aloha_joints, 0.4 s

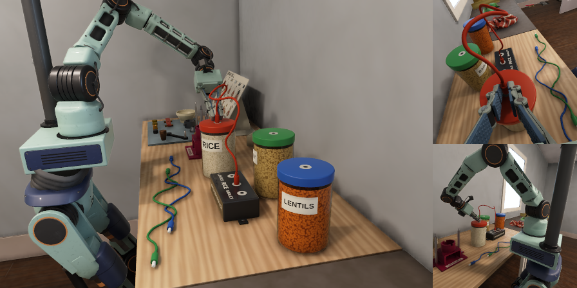R joints -70 49 -51 101 -12 68 119, 453 57 216, 0 -79 -62, -100 -1 0, 14. Torso joints 381. Base. Camera 234 -1060 487, 18 93 -32, 98 -20 -4
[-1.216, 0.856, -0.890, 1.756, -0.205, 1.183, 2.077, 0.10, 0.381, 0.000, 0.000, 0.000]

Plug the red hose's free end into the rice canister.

[-1.215, 0.858, -0.889, 1.756, -0.204, 1.182, 2.077, 0.23, 0.382, 0.000, 0.000, 0.000]
